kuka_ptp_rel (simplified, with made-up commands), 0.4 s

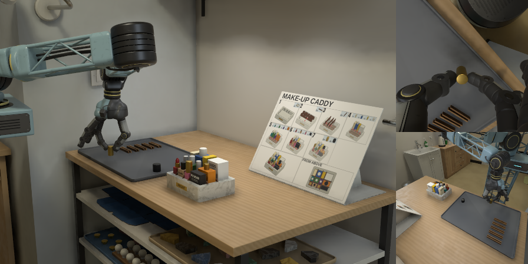R joints 52 80 81 135 -86 74 -55, 487 94 69, -6 6 -100, -73 68 8, 16, tips 0 -21 176, 30 104 172, 0 19 178, -30 105 171. Torso joints 533. Camera -156 -1680 544, 48 85 -22, 87 -50 -1

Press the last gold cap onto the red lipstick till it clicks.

PTP_REL {A1 11.58, A2 -2.59, A3 2.73, A4 -1.25, A5 4.34, A6 -0.06, A7 3.88}
GRIP(1.1)
SET_index({index_x 0.0, index_y -0.4, index_z 0.0})
